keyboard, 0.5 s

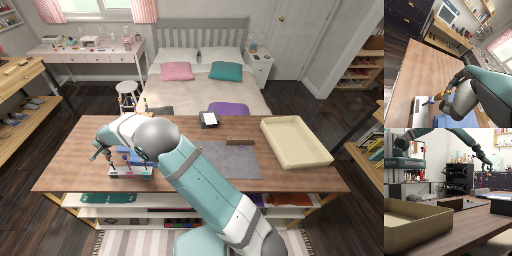R -416 674 479, 0 100 0, -79 0 61, 2, tips 18 33 107, 19 56 107, 6 45 63. Base. Head -8 47. Camera 1680, 0 71 70, 100 0 0

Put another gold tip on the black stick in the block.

> d3 r14 w4 x2
